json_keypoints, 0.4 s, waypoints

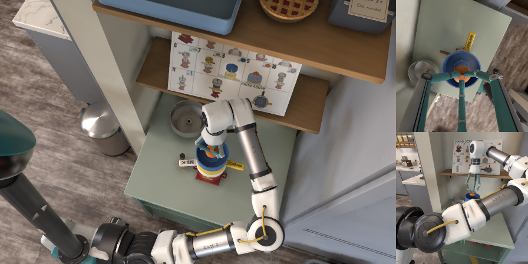R 490 -335 307, -1 0 -100, -97 25 1, 10, tips 0 -11 199, 9 6 199, -11 6 199. Base. Camera 84 -379 1474, 37 9 -93, 23 -97 0
{"arm": {"points": [490.2, -334.9, 426.9, 504.3, -338.8, 306.8, 474.9, -331.1, 306.9], "thumb": [0.0, -11.2, 198.5], "index": [9.2, 6.0, 199.0], "middle": [-11.1, 6.1, 199.0]}, "base": [0.0, 0.0, 0.000]}

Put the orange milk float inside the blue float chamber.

{"arm": {"points": [490.0, -334.6, 423.8, 499.4, -336.5, 303.7, 480.0, -331.7, 303.8], "thumb": [0.0, 0.2, 194.4], "index": [-7.4, -2.5, 192.0], "middle": [6.0, -4.5, 191.1]}, "base": [0.0, -0.1, 0.000]}
